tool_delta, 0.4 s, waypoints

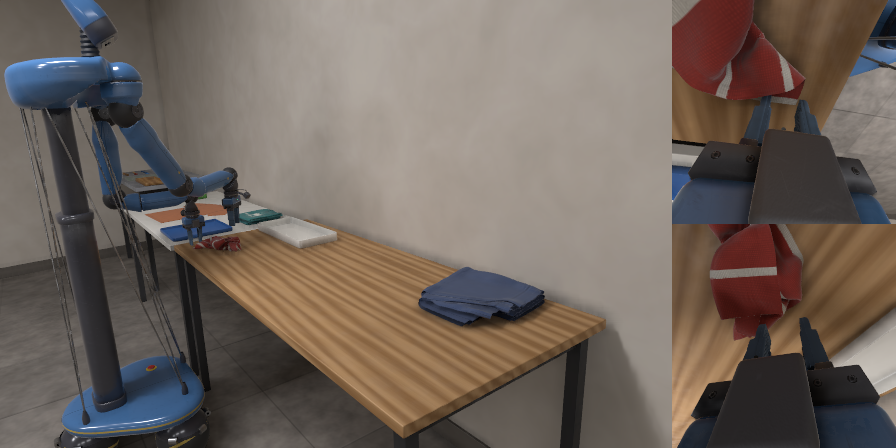R -510 513 2178, 0 100 0, 22 0 98, 40. L -702 598 2172, 0 100 0, -83 0 -55, 34. Base. Camera 628, -1 24 97, 100 5 0

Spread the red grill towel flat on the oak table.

R500500500 L500500517500500500500 B500500500
